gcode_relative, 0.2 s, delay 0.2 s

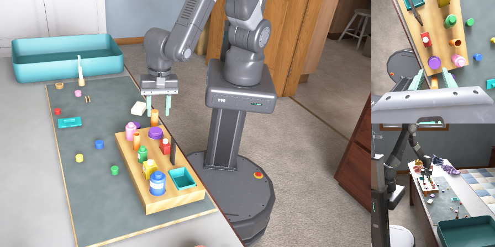R 361 -280 850, 0 0 -100, 27 -96 0, 46. Base. Camera 1246 -162 1400, -83 -3 -55, -8 99 8

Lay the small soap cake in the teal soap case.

G91 G1 X-40.3 Y-20.8 Z-7.6 A0.1 B-0.1 C-5.4 S57.8
